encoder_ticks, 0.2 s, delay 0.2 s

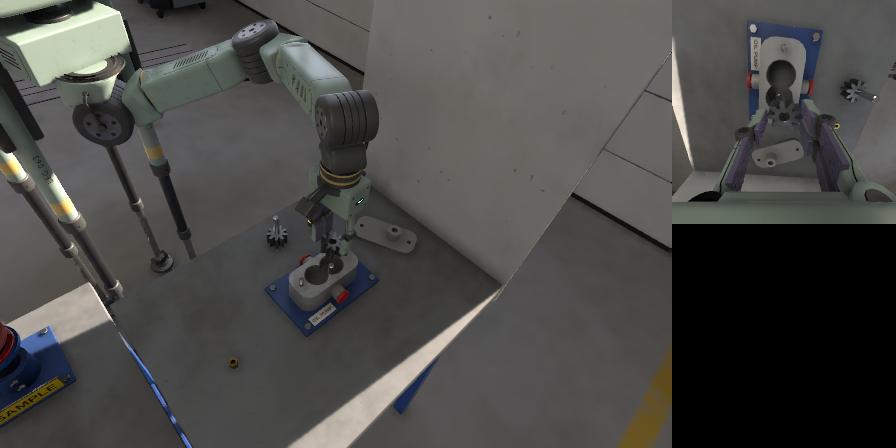R joints -45 112 85 78 70 99 62, 791 29 965, -1 1 -100, -99 15 1, 42. Torso joints 589. Base. Camera 1012 -368 1501, -32 59 -74, 83 55 7
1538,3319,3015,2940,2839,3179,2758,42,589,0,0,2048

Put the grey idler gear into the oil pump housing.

1550,3300,3030,2950,2856,3154,2746,31,589,0,0,2048
